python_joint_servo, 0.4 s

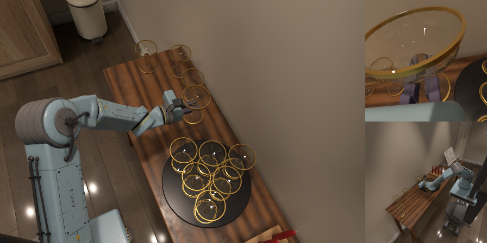R joints -80 53 -36 109 -126 56 -24, 535 388 194, 99 -5 -12, -5 -100 -1, 9. Torso joints 493. Camera 248 -12 980, 25 41 -88, 90 -43 6
arm.servo_j([-1.395, 0.921, -0.628, 1.911, -2.199, 0.978, -0.415])
arm.gripper.move(0.009)
torso.move(0.493)

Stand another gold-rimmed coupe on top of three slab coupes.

arm.servo_j([-1.344, 0.831, -0.690, 2.037, -2.092, 0.999, -0.475])
arm.gripper.move(0.000)
